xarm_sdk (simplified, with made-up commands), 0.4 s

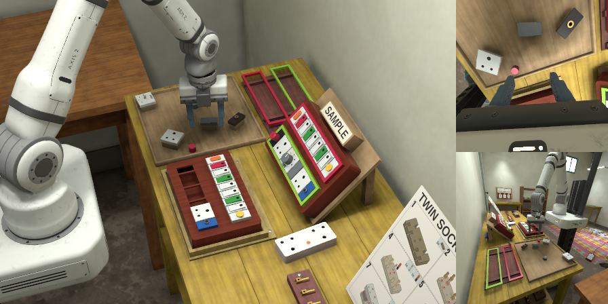R 466 250 88, 0 0 -100, 97 -26 0, 59. Base. Camera 177 -1162 1225, 18 74 -65, 96 -28 -6
arm.set_servo_cartesian([466.4, 250.0, 87.6, -179.8, 0.2, 75.2])
arm.set_gripper_position(458)
base.move(0.0, 0.0, 0.0)

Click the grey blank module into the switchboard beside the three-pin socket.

arm.set_servo_cartesian([488.4, 320.7, 65.7, -179.7, -0.4, 71.0])
base.move(0.1, 0.0, 0.0)
